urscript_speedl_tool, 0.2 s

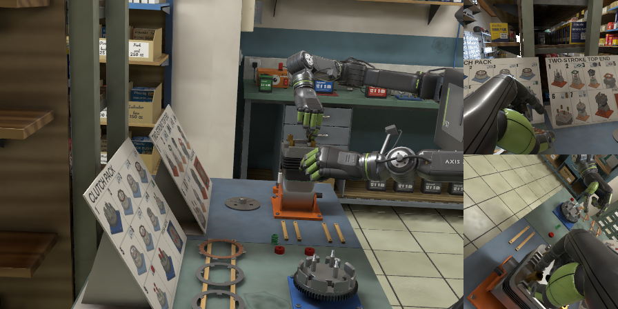R 254 385 1624, -1 100 0, 24 0 -97, 5, tips 15 32 124, 15 62 126, 7 43 74, -10 40 66, -22 39 59. L 209 395 1284, -46 63 63, 86 48 14, 15, tips 15 -26 124, 15 -68 125, 6 -43 74, -10 -40 66, -21 -39 60. Base. Camera 611, 1 27 96, 100 -5 0

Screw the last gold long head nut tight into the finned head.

speedl(in_tool([-0.001, 0.005, -0.001, -0.02, 0.01, -1.08]), a=5) # right
rq_move(255) # right
set_thumb([0.000, 0.013, 0.000]) # right
set_index([0.006, -0.023, 0.001]) # right
set_middle([0.000, 0.000, 0.000]) # right
set_ring([0.000, 0.000, 0.000]) # right
set_little([0.000, 0.000, 0.000]) # right
speedl(in_tool([-0.004, -0.002, 0.000, 0.00, 0.00, 0.00]), a=5) # left
rq_move(214) # left
set_thumb([0.000, 0.000, 0.000]) # left
set_index([0.000, 0.000, 0.000]) # left
set_middle([0.000, 0.000, 0.000]) # left
set_ring([0.000, 0.000, 0.000]) # left
set_little([0.000, 0.000, 0.000]) # left
set_base([0.000, 0.000, 0.00])
